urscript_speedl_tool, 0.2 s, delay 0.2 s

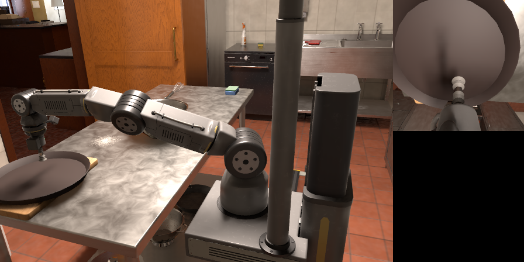R -529 485 984, 0 100 0, 100 0 -3, 40. Base. Camera 580, -2 38 92, 100 5 0

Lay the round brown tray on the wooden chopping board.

speedl(in_tool([-0.015, 0.092, -0.124, 0.00, 0.00, 0.00]), a=5)
rq_move(0)
set_base([0.000, 0.000, 0.00])
